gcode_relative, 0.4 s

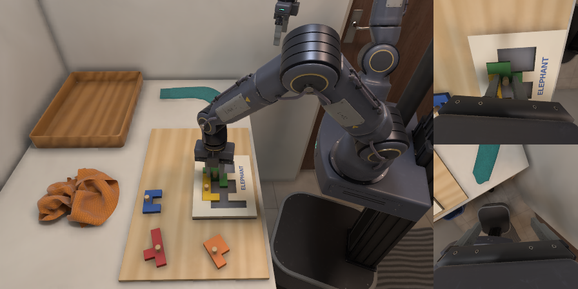R 396 -205 295, 0 0 -100, 0 -100 0, 110. L 452 290 46, 0 -1 -100, -97 -24 1, 28. Base. Camera 236 825 735, 26 -67 -70, -93 -37 0

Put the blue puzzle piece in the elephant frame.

T2 G91 G1 X3.9 Y4.1 Z22.7 A0.0 B0.1 C0.2 S28.3
